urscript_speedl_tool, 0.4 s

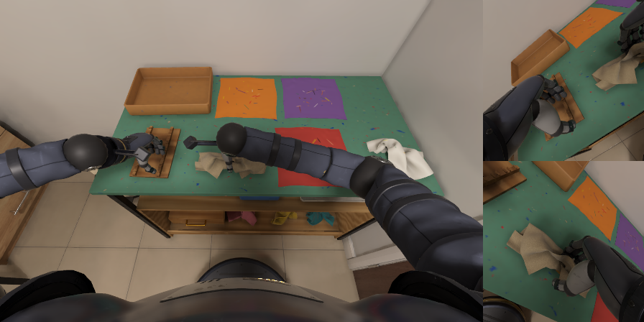R -36 580 356, 0 98 -17, -1 17 98, 43, tips 15 19 125, 21 78 125, 4 77 125, -12 74 121, -28 77 109. L -254 532 334, 12 99 0, -13 1 -99, 50, tips 15 -14 125, 21 -79 126, 4 -79 125, -12 -80 122, -28 -82 109. Base. Head 0 58. Camera 1404, 0 85 53, 100 0 0

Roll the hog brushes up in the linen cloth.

speedl(in_tool([0.001, -0.008, 0.003, 0.00, 0.00, 0.00]), a=5) # right
rq_move(136) # right
set_thumb([0.000, 0.000, 0.000]) # right
set_index([0.002, -0.005, 0.002]) # right
set_middle([0.000, -0.005, 0.002]) # right
set_ring([0.000, 0.000, 0.000]) # right
set_little([0.000, 0.000, 0.000]) # right
speedl(in_tool([0.000, 0.000, 0.000, 0.00, 0.00, 0.00]), a=5) # left
rq_move(123) # left
set_thumb([0.000, 0.000, 0.000]) # left
set_index([0.000, 0.000, 0.000]) # left
set_middle([0.000, 0.000, 0.000]) # left
set_ring([0.000, 0.000, 0.000]) # left
set_little([0.000, 0.000, 0.000]) # left
set_base([0.000, 0.000, 0.000])
set_head([0.00, 0.00])
